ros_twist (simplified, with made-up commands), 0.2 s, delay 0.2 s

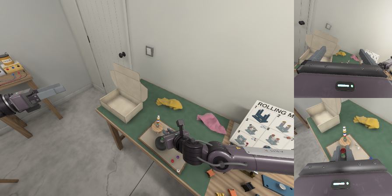R 447 -114 1003, 75 25 -61, 31 -95 -1, 18. L 490 328 1270, 69 -72 -7, -65 -66 37, 110. Base. Camera 137 -1 1538, 73 -2 -68, -3 -100 0

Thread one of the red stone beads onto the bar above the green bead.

right_twist: {linear: {x: 0.007, y: 0.007, z: -0.002}, angular: {x: 0.00, y: 0.00, z: 0.00}}
right_gripper: {position: 0.015}
left_twist: {linear: {x: 0.000, y: 0.000, z: 0.000}, angular: {x: 0.00, y: 0.00, z: 0.00}}
left_gripper: {position: 0.110}
cmd_vel: {linear: {x: 0.000, y: 0.000}, angular: {z: 0.00}}
